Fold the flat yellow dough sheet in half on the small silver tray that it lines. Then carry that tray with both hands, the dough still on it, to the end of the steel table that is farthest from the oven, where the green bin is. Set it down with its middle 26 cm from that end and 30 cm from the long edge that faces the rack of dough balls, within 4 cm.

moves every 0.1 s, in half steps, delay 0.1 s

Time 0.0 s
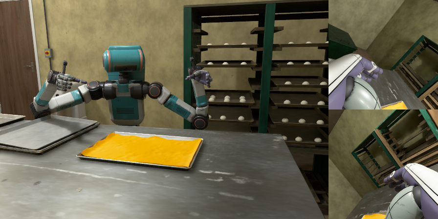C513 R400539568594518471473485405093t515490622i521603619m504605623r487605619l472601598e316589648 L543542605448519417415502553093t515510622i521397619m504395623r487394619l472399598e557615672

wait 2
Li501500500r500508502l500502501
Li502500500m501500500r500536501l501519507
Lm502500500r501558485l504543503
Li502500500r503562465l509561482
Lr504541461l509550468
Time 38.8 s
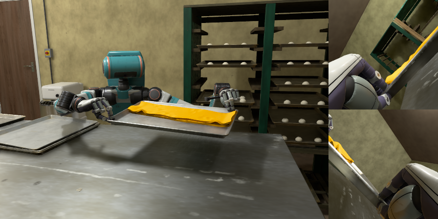C513 R449568507561568458564427475000t513544619i521555621m506555622r492529564l483531556e372573603 L573568539512566426513573567000t514458620i522448620m506445622r492471563l483469556e562606653

R561494505500506500500 L570492491498504499500
R561492507 L570490491498502499500
R561494507499504497500 L570490493498502499500
R559500504 L568496490500504500500
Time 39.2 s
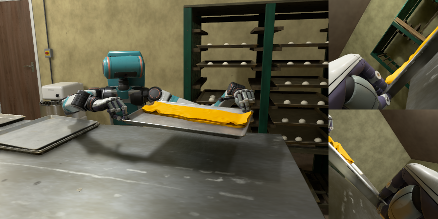C513 R463568508560568457563427474000t513544619i521555621m506555622r492529564l483531556e379572602 L588569536509566426515573567000t514458620i522448620m506445622r492471563l483469556e564601650

R557506506500504500500 L566502490
R557514506500506500500 L566510492498502499500
R553518506500506500500e534498498 L561516494t507467478m499519488
R547524505499504502500e534500500 L554522494503500499500
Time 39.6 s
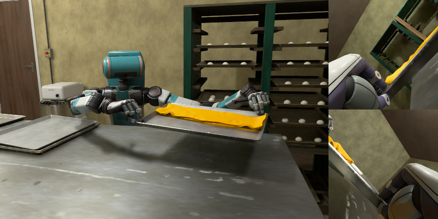C513 R477572508558568455562427471000t513544619i521555621m506555622r492529564l483531556e388572601 L603572533507566425518573566000t514458620i522448620m506445622r492471563l483469556e562595642

R541528503501504504500e537502502 L545526496505498497500
R533534502502506507500e534502500 L536528499506496496500
R528534503501506509500e529500501 L530532499508494496500
R523536501503506511500e530500504 L523534501510492495500
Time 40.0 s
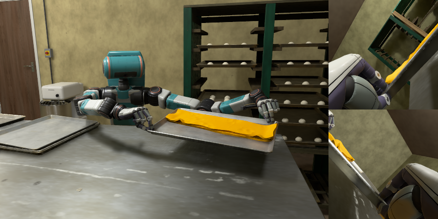C513 R486580509554571454564430468000t513544619i521555621m506555622r492529564l483531556e396573602 L612580531509569428518570569000t515458620i522448620m506445622r492471563l483469556e559589635

R520540498504504514500e535500507 L519538500511492493500
R519540500504504514500e538498506 L519538500513492494500
R516536501504504514500e537500508 L516534501513492494500
R514534502503504511500e536502505 L514530502511494493500
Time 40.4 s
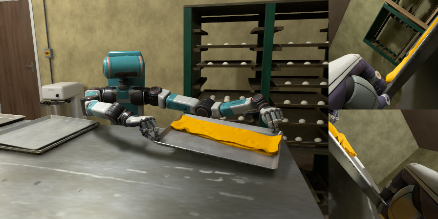C513 R491591508545577455570438464000t513544619i521555621m506555622r492529564l483531556e404574603 L617591531516575435517562576000t515458620i522448620m506445622r492471563l483469556e558587633

R512532502503504511500t501529481m499482489e536504505 L512530502511496493500
R508526501503502511500e537504510 L508524501510496495500
R502522501503502509500e533504509 L506520502509496497500i498515493
R497516501502502507500e523504505 L504514501507498498500
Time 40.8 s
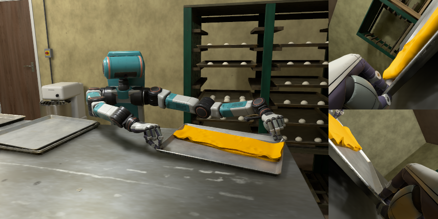C513 R494599508538581456574444462000t513543619i521555621m506555622r492529564l483531556e412575604 L620599530521579442517556581000t515458620i522448620m506445622r492471563l483469556e557585631

R495512503503502505500e518502504 L503510505505498497500
R494508500e514500502 L501506504
R494506500501500504500e513500500 L503504505504498499500
R494500500501500504500e511500504 L503498505t505465477i502514494m499517489
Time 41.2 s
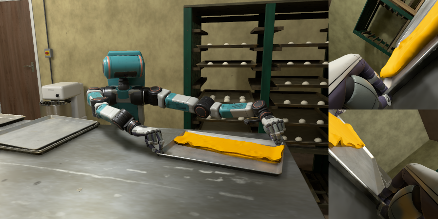C513 R494603508536583457575447460000t513543620i521555621m506555622r492529564l483531556e416576606 L620603530522580444518553583000t515459620i518448620m506446621r492471563l483469556e556585630

Re508498501 L503498505
R494498500
hold
Lt504465477i497513494
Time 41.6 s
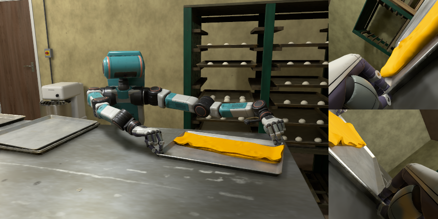C513 R494603508535583457575448460000t513543620i521555621m506555622r492529564l483531556e417577606 L620603530522580445518553583000t516459620i523448620m506445621r492471563l483469556e556584629

hold
R494500500t500521488i500490496m499488493 L501502503t502476487i498509497m500512494r500500499
Rt500505498i500498500m500497499r500500499 Lt500494498i501503499m500503499r500500499
Rt500499500i499500500m500501500r500500499 Lt500503500i501498500m499498500r499500500l500500499
R496498501i499500500r499500500 L501500503t500503500i501498500m498498499r499500500l500500499
R497498501t499499500r499500500 Lt500501500i500501500m499501499r500500499l500500501
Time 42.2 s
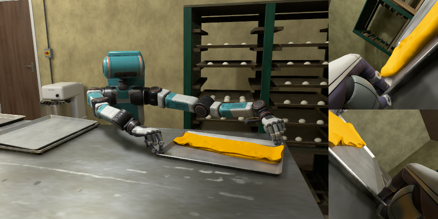C513 R494603508535583457575448460000t514543620i521557622m506557622r492529564l483531556e417577606 L620603530522580445517553583000t516459620i523446621m507444622r492471564l483469556e556583629

R497496501t499498500i500499500m500500499r500500499 Lm500501499r501500500l500500501
Rt499496500i500502500m500502499r501500500 L499498504t499505501i500498501m500497500
R495494503t499489501i501509501m500507500r500500503l500499504 L498494506t498511501i501490501m500491500r500501505l500501505
R494486504t499491501i501507501m500504500l500500506 L497488510t498509502i501492502m500494501l500500504
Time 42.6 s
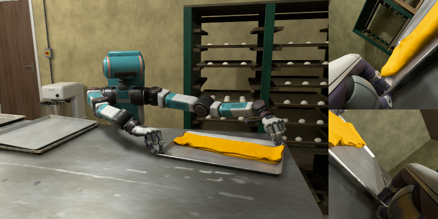C513 R494603508535583457576448460002t514541620i520558622m506558622r492529565l483531556e417577606 L620603530522580445517552583002t517460620i523445621m506442621r493471564l482469556e556583629

R490474511t500487502i502508501m500505501r499500503l499500504 L493478517t498511501i500492501m500494501r499499509l500499506
R487462521t501495501i502503500r500500503l499501508e428460483 L488468524t499503501i500497500l501500506
R479452533t501495501i502506500m500505501r500501503e416442486 L481452534t500504500i500495500m500494501r499498507l500499509
R474442540t501499501i501503500r500501503l500501505e418440493 L474440540t500500501i500498500m500497501r499498505l500499508
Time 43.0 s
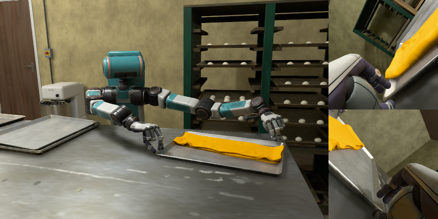C513 R492598510534583457576448460021t514529621i522566623m506564622r492529569l482531562e407572603 L619598534523581446517552584022t515472622i523436623m506434622r492471572l482469562e559588635

R473434546t501496500i501506500m500506500r499501503e423444498 L469434543t500504500i500495500m500495500r500499503
R475436546t501495500m500505500r499501503l500501502e434448504 L466436540t500505500i500495500m500495500r500499502
R479444539r499501503l500501502e451456507 L472444533i500495500m500496500
R487462527i501500500r500501503l500501502 L482462524m500499500
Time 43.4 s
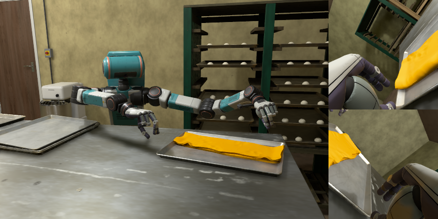C513 R486585519534583457576448460031t515525622i524572623m506570623r492530574l482532567e390559603 L613585542523581446517552584030t515475622i524431623m506429623r492469578l482468569e565590648

R494484511t500499500i500499500r500501503 L491484510
Rl501500501 L497496503
Rl501500503
R499498502
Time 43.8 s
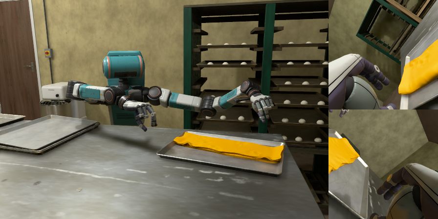C513 R484580522534584457576448460034t515523622i524572623m506572623r491531577l481533568e386555604 L610580545522581445517552584034t515477622i524428623m506427623r491469578l482468570e567589652

Rl500500501
Rl500500501
hold
hold
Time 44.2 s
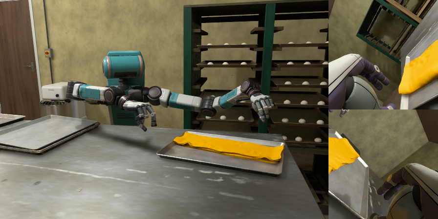C513 R484580522534584457576448460034t515523622i524572623m506572623r491531578l482532570e386555604 L610580545522581445517552584034t515477622i524428623m506427623r491469578l482468570e567589652

hold
hold
hold
hold
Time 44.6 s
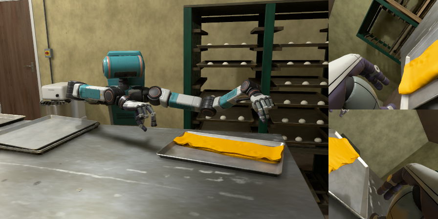C513 R484580522534584457576448460034t515523622i524572623m506572623r491531578l482532570e386555604 L610580545522581445517552584034t515477622i524428623m506427623r491469578l482468570e567589652

done
